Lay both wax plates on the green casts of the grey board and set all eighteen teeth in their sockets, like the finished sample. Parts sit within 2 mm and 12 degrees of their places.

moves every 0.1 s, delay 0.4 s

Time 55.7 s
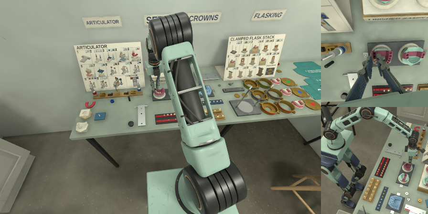C552 R490647406501600500594500533016e503534331

R519506452499456499500
R519509452499456499500
R516514458499460500500
R514519467499467500500
R509521479499476499500
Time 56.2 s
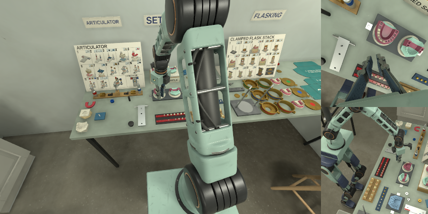C552 R498645386500600501569499573016e513517318

R504518490499484499500
R501512497499490500500
hold
hold
hold
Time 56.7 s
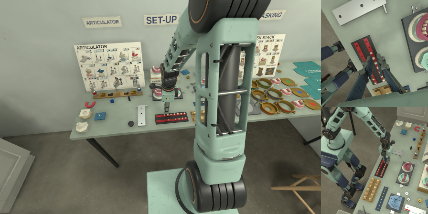C552 R507654363500600501499499600016e522512313

hold
R500505500
R500509500
R500509500
R500505500
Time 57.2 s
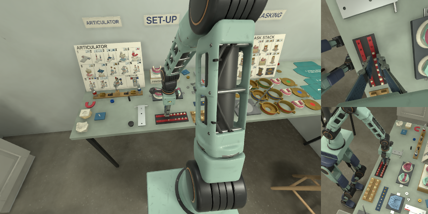C552 R507657362500600500490500600016e523514315

R500502500
hold
hold
hold
R500500500500500500494
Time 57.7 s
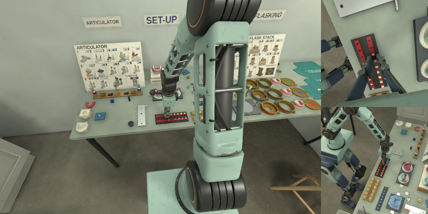C552 R507660362500600500490500600016e522516317

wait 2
R500500500500500500497
R499496500500501500500
R499488500500503500500
R497479506500508500500
R495473514500515500500
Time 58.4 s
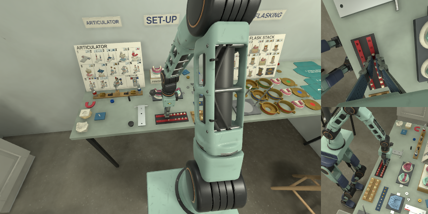C552 R507660362500600500490500600010e522516317

R490473527500523500500
R485479538500531500500
R482486546500539500500
R481493549500544500500
R481497550500547500500
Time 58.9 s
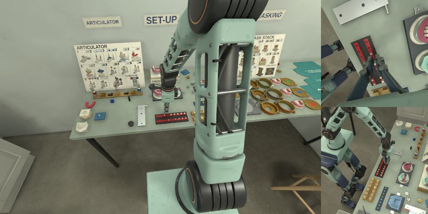C552 R506652365500600500503500600009e521513313

R481500549500546501500
R482501546501541501500e476530522
R484502541501534500500
R488503531501526500500
R493505519501519500500
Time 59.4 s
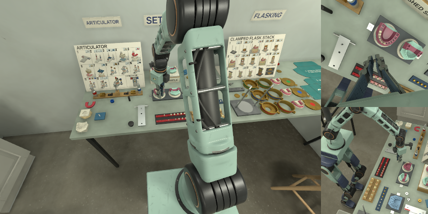C552 R497645390501600499570500571009e511521322

R497504510501512500500
hold
R500500501
hold
hold
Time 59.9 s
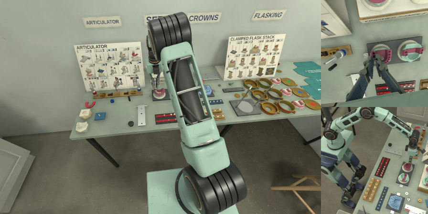C552 R490646408500600499597500522009e502536332

R500504500
R500508500
R500509500
R500506500
R500504500
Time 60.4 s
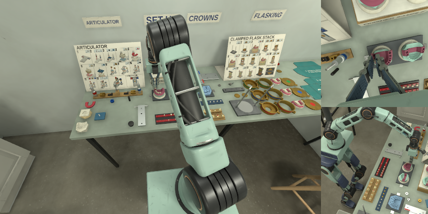C552 R490647410500600500599500515009e502537333

R500504500
hold
hold
hold
R500500500500500500507
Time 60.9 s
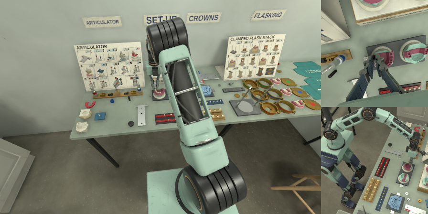C552 R490651410500600500599500515009e501538334

hold
hold
hold
R500496500
R500489500
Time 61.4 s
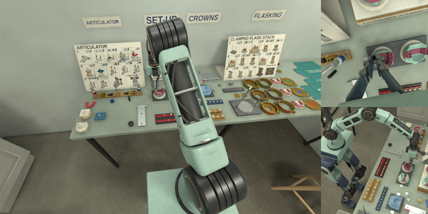C552 R490651410500600500599500515011e501539334

R504485493500496500500
R509488481500490500500
R515493471500484500500
R519496464500477500500
R520499460500471500500
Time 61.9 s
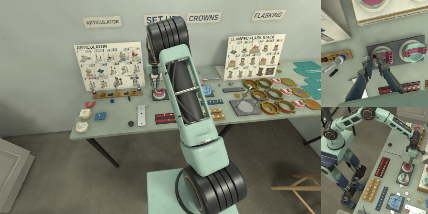C552 R490648410500600500599500516016e502538333

R521500458500465499500
R521502458499460499500
R522504458499456499500
R521507460499457500500
R520510460499460500500
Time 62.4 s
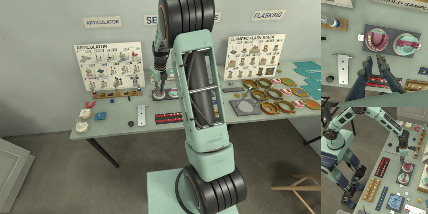C552 R498645394500600501587500550016e509523323

R517514466499466500500
R512518474499472499500
R508519484500479499500
R504516493500486500500
R502510498499492500500
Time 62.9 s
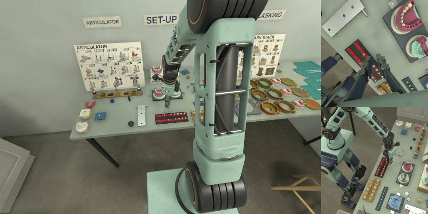C552 R509649369500600501520500598016e521512313

R500505500
hold
hold
hold
hold
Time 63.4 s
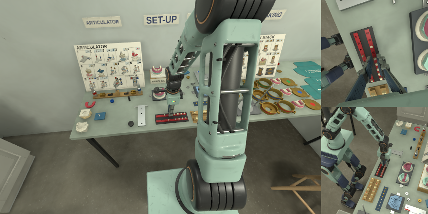C552 R512657362500600500490500600016e525513314

R500505500
R500509500
R500509500
R500506500
hold
hold
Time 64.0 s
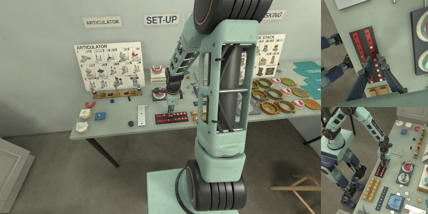C552 R512658363500600500490500600016e525514315

hold
R500500500500500500493
hold
hold
hold
R499496500
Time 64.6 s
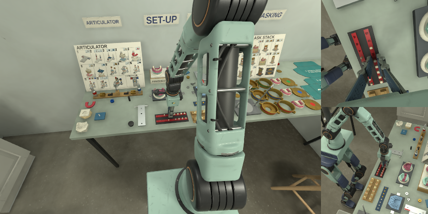C552 R512660363500600500491500600016e524516317

R499489500500502500500
R498482504501507500500
R495476510500512500500
R490474521500519500500
R485478532500526500500
R481484539500532501500
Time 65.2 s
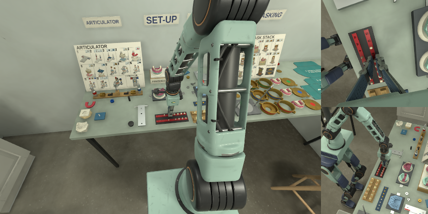C552 R512658363500600500492500600010e524514316

R480490542500537501500
R480495543500541500500
R479498544500543500500
R479500544500542500500
R480500543500540500500e475529521
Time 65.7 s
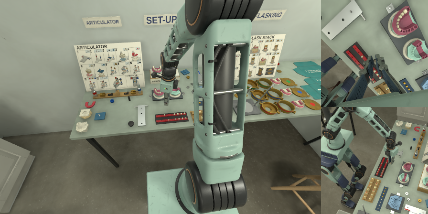C552 R506646376500600500533500594010e520514315

R481501539501535500500
R483502534501528500500
R488504526501522501500
R493505517501516501500
R497504508501510500500
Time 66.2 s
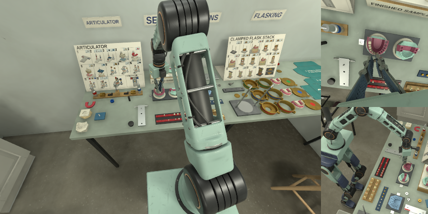C552 R495645400500600499590500543010e507528327

R499502503501504500500
R500501501501501500500
hold
hold
R500504499
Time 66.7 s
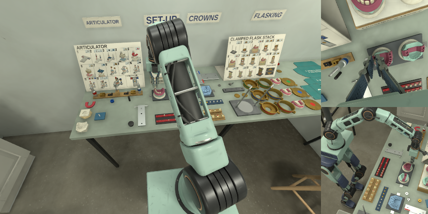C552 R490647412500600499600500508010e501539334

R500507499
R500508500
R500507500
R500505500
R500503500
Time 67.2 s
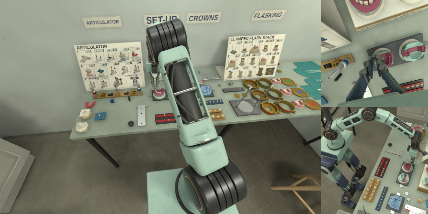C552 R490648413500600500600500506010e501539334

R500502501
hold
R500500500
hold
R500500500500500500506
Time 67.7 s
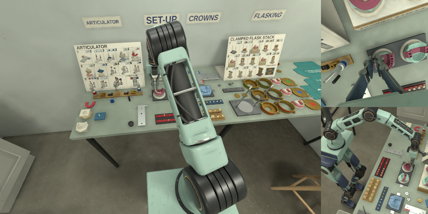C552 R490651412500600500600500506010e501541335

hold
hold
hold
R500499500
R500492499
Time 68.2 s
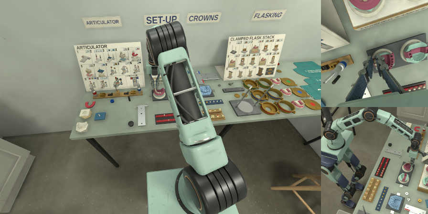C552 R490651413500600500600500506016e501541335

R502485497500498500500
R510486484500492500500
R519491469500486500500
R525495459500479500500
R528498454500472500500
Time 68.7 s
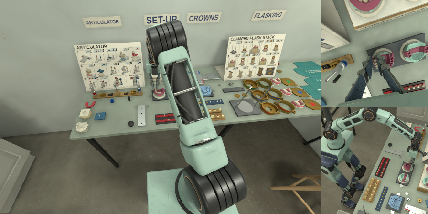C552 R490650412500600500600500506016e501540334

R529500452500465500500
R530500451499460499500
R530501451499455499500
R529503452499454499500
R529506452499457499500
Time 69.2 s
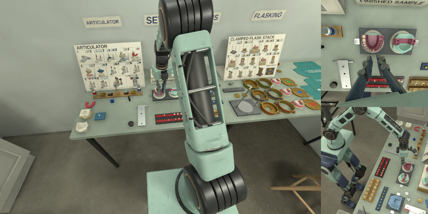C552 R501645393500600501590500544016e509524324

R528510454499461499500
R524517461499467499500
R517521471499474500500
R510520483499481500500
R505516493499488499500
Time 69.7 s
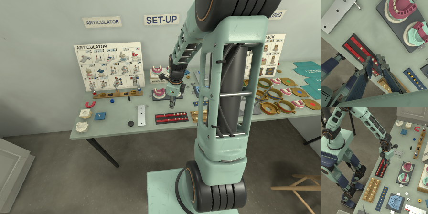C552 R517647366500600501529499596016e523510310

R501509499499494499500
hold
R500500500
hold
R500501500
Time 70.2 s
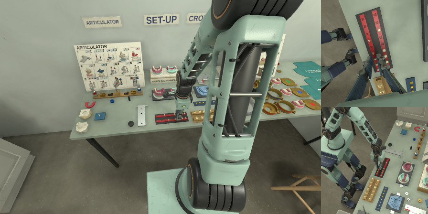C552 R523657355500600500490500600016e530510310

R500505500
R500509500
R500508500
R500505500
R500502500
hold
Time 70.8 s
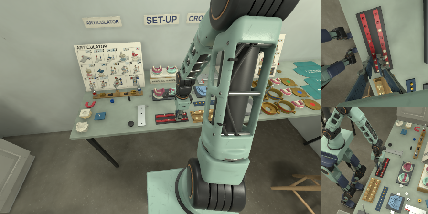C552 R523658355500600500490500599016e530511311

hold
R500500500500500500493
hold
hold
R500500500500500500497
hold
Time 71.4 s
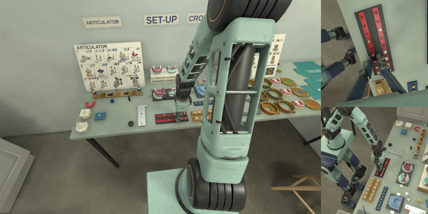C552 R523660355500600500490500599016e530513313

hold
R500496500500501500500
R500488500500503500500
R499479507500507500500
R497472518500513500500
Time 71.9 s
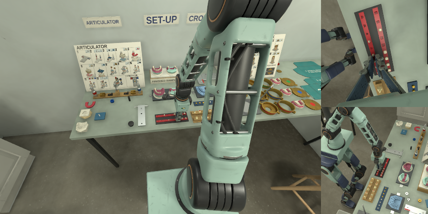C552 R523660355500600500490500599008e530513313

R495473532500520500500
R494479545500527501500
R493486554500535501500e485514521
R493493556500540500500
R492497557500541500500
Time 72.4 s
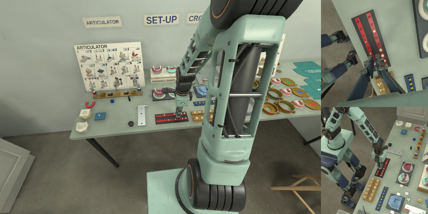C552 R523652359500600500502500600008e529510308

R493499558500541500500
R493501555501537500500
R493502548501531500500
R495503537501524500500
R497505524502517500500
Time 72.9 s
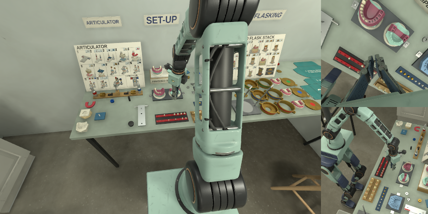C552 R520645387500600499563501578008e522518320

R499505513502510500500
hold
hold
hold
hold
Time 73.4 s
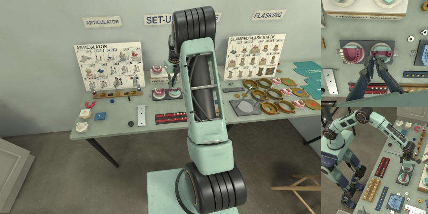C552 R517646408500600499593500537008e516533333

hold
R499501500
R499503499
R499507499
R500509500
R500508500
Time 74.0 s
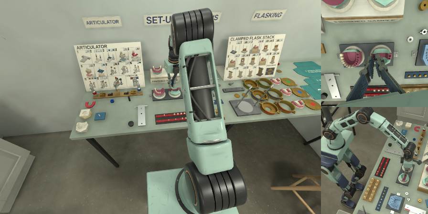C552 R517647411500600500595500532008e516534334

R500506500
hold
hold
hold
R500500500500501500508
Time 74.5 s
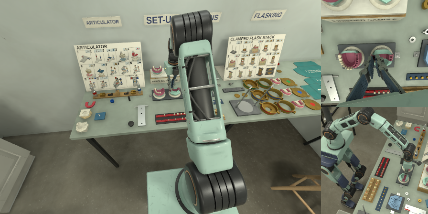C552 R517650410500600500595500532008e515535335

hold
hold
hold
R500499500
R500492499500499500500
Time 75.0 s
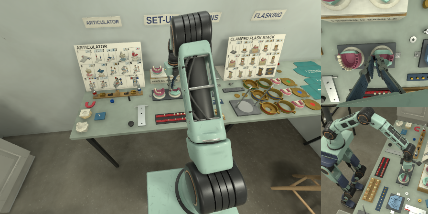C552 R516651410500600500595500531008e515535335

R500485497500498500500
R501486484500492500500
R501491469500485500500
R502495457500477500500
R502498452500469500500
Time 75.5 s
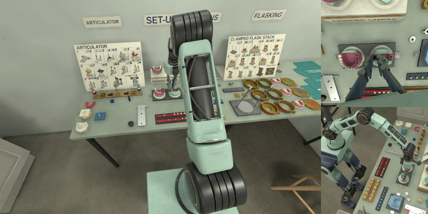C552 R516650410500600500595500532016e515534334

R502501450499462499500
R502503449499457499500
R501507450499456500500
R502512453499458500500
R501517462499464499500
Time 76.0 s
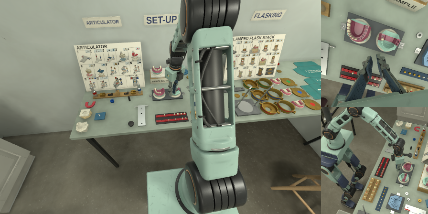C552 R517645393500600501578500562016e519521323

R501520473499472500500
R501519485499481500500
R501515494500487500500
R500508499
hold
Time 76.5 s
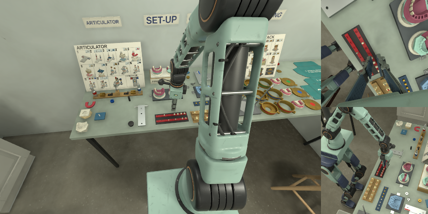C552 R517651366500600501507499600016e525512312

R500500500499500500500
hold
R500500500500500500500
hold
R500501500
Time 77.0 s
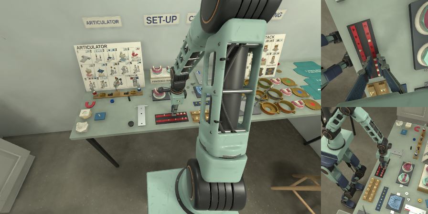C552 R517657363500600500490500600016e527513315

R500505500
R500509501
R500508501
R500505500
R500502500
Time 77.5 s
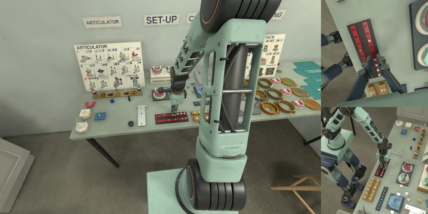C552 R517657363500600500490500600016e527514315

hold
hold
R500500500500500500494
hold
hold
R500500500500500500497
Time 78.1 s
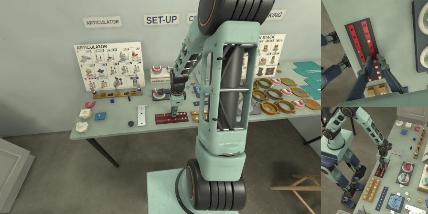C552 R517660363500600500490500600016e527516317

hold
hold
R500499500
R500492500500502500500
R500484502500505500500
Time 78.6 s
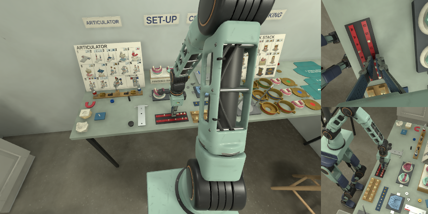C552 R517660363500600500490500600010e527516317

R500476509500511500500
R499473519500519500500
R499476533500527500500
R498482545500534500500
R498489551499542501500
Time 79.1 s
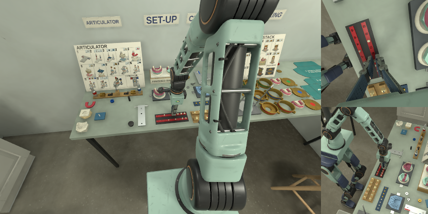C552 R517657364500600500494500600009e527514315

R498494552500546501500e482523526
R498498552500545500500
R497500551501544500500
R498502544501537500500
R499503537501530500500
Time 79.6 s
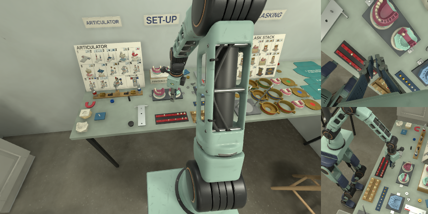C552 R517645383500600500549501587009e523516318

R499505526501522500500
R499506515501515500500
R500503507501508500500
hold
hold
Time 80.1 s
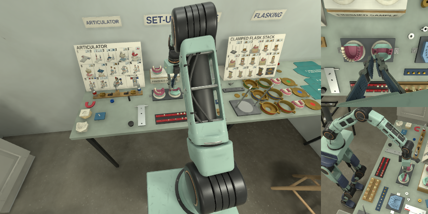C552 R516645408500600499595500530009e515532332

hold
hold
hold
R500504501
R500507501
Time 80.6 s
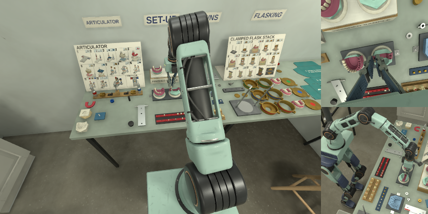C552 R516647412500600500599500517009e514535335

R500508501
R500506500
R500505500
R500504500
R500502500
hold
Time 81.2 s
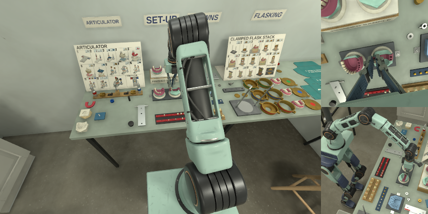C552 R516649413500600500599500517009e514536336

hold
hold
R500500500500500500507
hold
hold
hold
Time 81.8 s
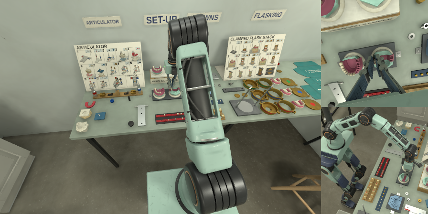C552 R516651413500600500599500517009e514537336

R500496499
R500488499500501500500
R499485491500505500494
R498488476500511500500
R497493462500519500500
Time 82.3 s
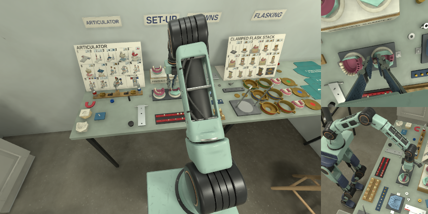C552 R516651413500600500599500517016e514537336

R497496454500525500500
R497499450499532500500
R496500449499539500500
R496502449499544500500
R496503449499547501500
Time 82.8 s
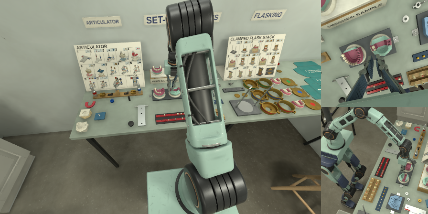C552 R515645400500600501600500495010e512528329

R496506450499546501500e485486473
R496510451498542500500
R497515457498536500500
R498520467499530500500
R499520480499522500500
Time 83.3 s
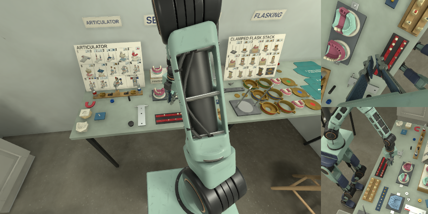C552 R513646372499600501567501425010e506514311

R499518490499516500500
R499512497500509500500
R500505499500503500500
hold
hold
